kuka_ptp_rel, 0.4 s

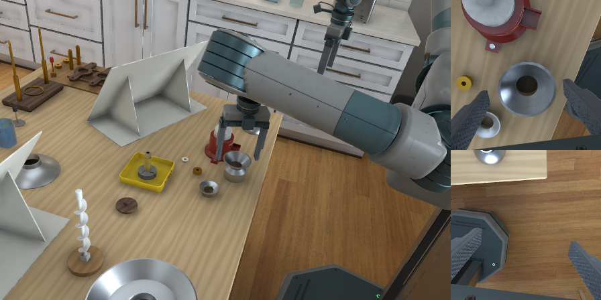R joints -19 126 19 131 115 -66 48, 419 -369 258, 0 0 -100, 0 -100 0, 128. L joints 106 19 -121 111 -85 61 34, 527 61 85, 0 0 -100, -80 -60 0, 108. Torso joints 652. Base. Camera 218 970 791, 29 -76 -59, -88 -45 14

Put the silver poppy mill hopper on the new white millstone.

R: PTP_REL {A1 0.06, A2 -0.03, A3 -0.02, A4 0.06, A5 -0.02, A6 -0.01, A7 0.04}
L: PTP_REL {A1 -0.94, A2 -0.26, A3 -0.33, A4 -0.35, A5 -1.01, A6 -0.40, A7 0.38}
